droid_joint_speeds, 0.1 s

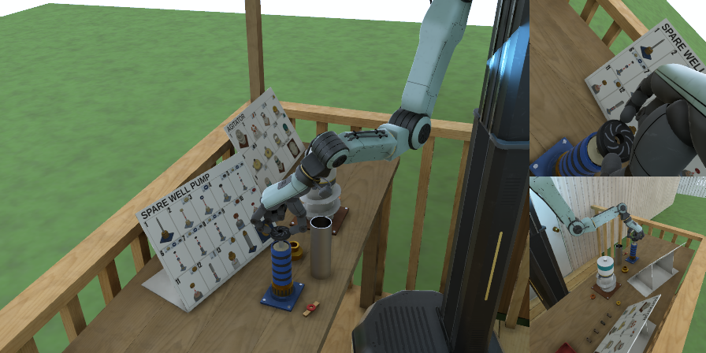R joints -47 17 90 -27 -81 46, 540 377 211, 0 0 -100, 100 -2 0, 29, tips 21 23 131, 22 87 131, 8 54 76, -13 52 68. Torso joints 840. Base. Camera 474 1443 994, 8 -86 -50, -100 -7 -4

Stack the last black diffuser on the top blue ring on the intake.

[0.00, -0.01, -0.05, 0.00, 0.06, 0.03, 0.88, 0.000, 0.000, 0.000, 0.000, 0.000, 0.000, 0.000, 0.000, 0.000, 0.000, 0.000, 0.000, 0.000, 0.000, 0.000, 0.00]
